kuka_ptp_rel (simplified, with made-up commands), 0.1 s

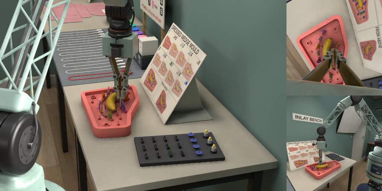R joints 33 42 100 0 38 -1, 696 -437 872, 0 0 -100, -53 -85 0, 1. Torso joints 76. Base. Camera -959 -50 1653, 87 -25 -42, -28 -96 0

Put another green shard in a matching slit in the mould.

GRIP(0.0)
